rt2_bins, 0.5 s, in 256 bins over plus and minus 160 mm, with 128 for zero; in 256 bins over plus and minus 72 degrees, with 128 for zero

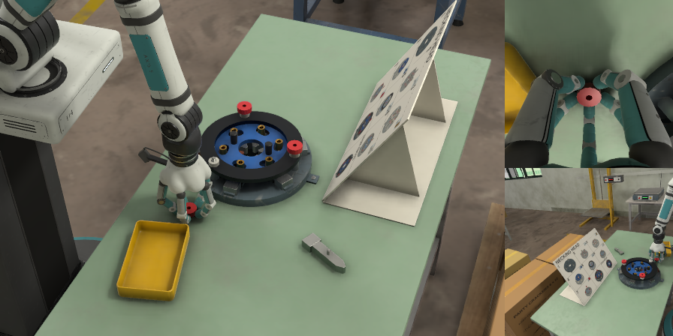R 413 -47 815, 0 0 -100, 89 46 0, 31, tips 0 -23 146, 23 -7 146, 14 19 146, -13 19 145, -22 -7 146. Base. Camera 963 -1196 2108, -24 69 -68, 95 31 -2

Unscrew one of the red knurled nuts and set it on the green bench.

0 129 128 138 128 127 118 189 128 123 129 133 126 128 131 132 128 125 132 128 123 126 128 128 128 128
